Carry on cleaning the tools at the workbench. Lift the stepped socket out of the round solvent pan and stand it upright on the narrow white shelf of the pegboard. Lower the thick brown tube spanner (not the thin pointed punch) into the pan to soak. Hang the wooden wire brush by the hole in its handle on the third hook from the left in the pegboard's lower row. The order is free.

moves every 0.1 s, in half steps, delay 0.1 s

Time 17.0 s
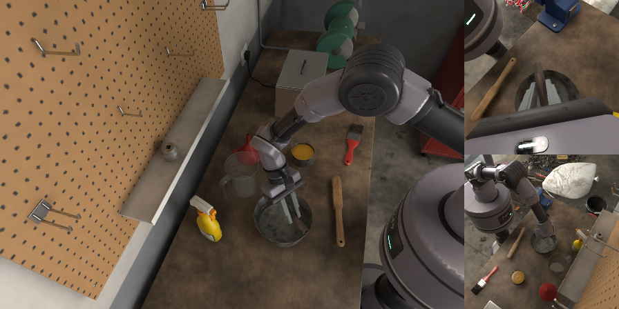C552 R522713352524589461417498445022e551589356

R473542535500508498500
R485540517
R494528507500500500500
R500514500
hold
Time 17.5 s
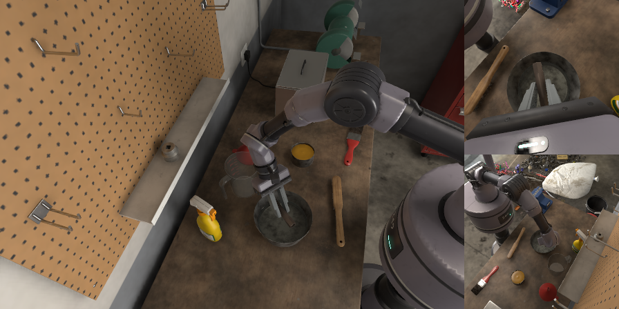C552 R516721359524588460414500448022e548602361

R500500500
hold
R500504500
R500522500
R500540500
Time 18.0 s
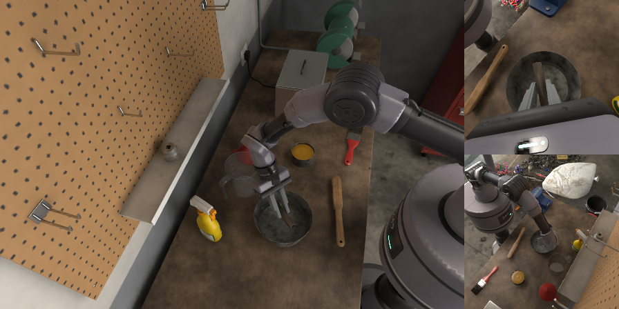C552 R516722359524588460414500448022e547603361

R500548500
R500546500
R500542502
R500538502
R500534500
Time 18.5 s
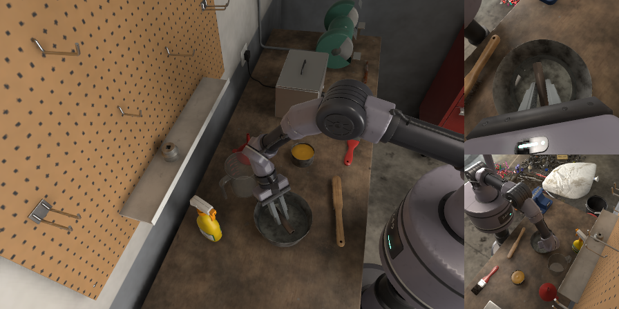C552 R516735359525588460414500448022e545613363

R500528500
R500516500
R500508500502502500520
hold
R498502500500500500500
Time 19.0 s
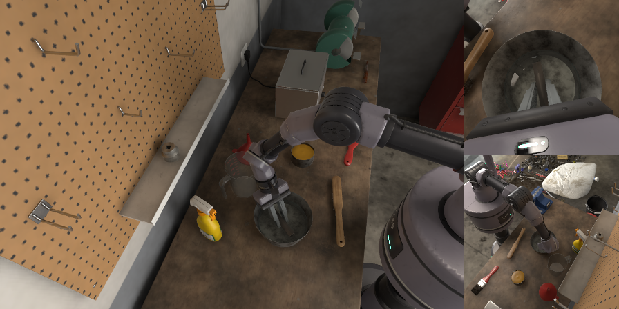C552 R516740359524588460414500449022e545618363

hold
hold
hold
hold
hold
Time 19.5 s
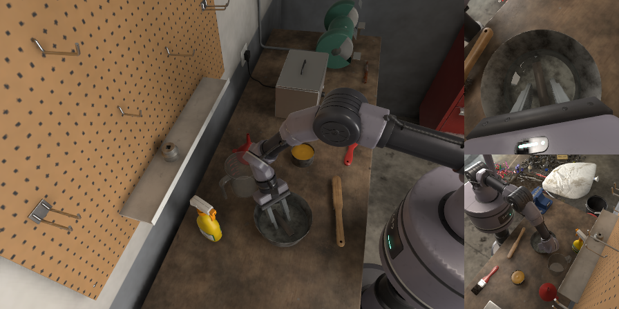C552 R516741359524588460414500449042e544619363

R500480500
R500458500500500500516
R502438500
R502424500
R510414502498504501500
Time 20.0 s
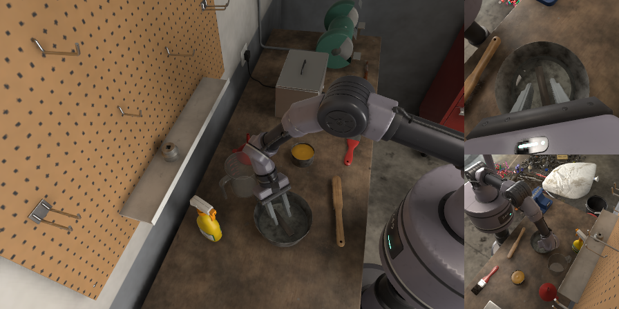C552 R516730359524589460414500449042e546611362

R524410504495508503500
R551426511492514500500
R574450518486520497500
R587476522483526492500
R592494521484530490500
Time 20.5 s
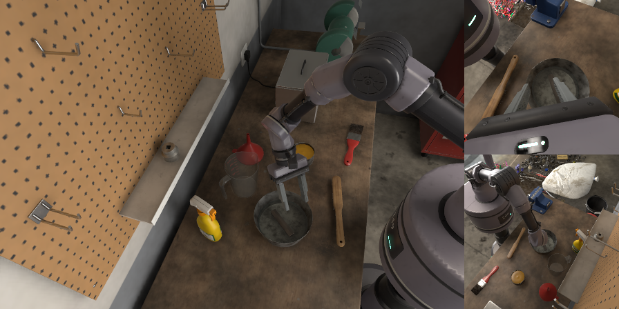C552 R529711362516586451408495462058e556590366

R590502520483530492500
R584502519485530494500
R578502519487532495500
R576506519487532493500
R570520517487532495500
